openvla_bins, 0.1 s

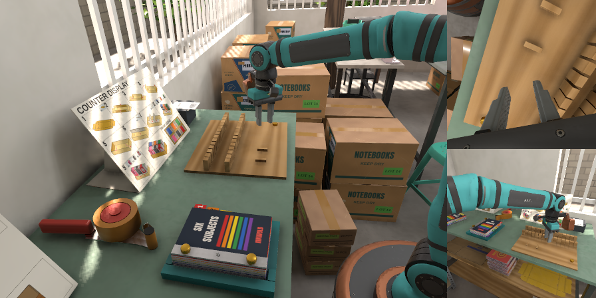R 145 -101 1039, 5 86 50, -91 25 -34, 34. Base. Camera 1369, -5 -86 -51

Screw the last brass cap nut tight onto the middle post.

136 124 145 127 116 121 79 128 128 128
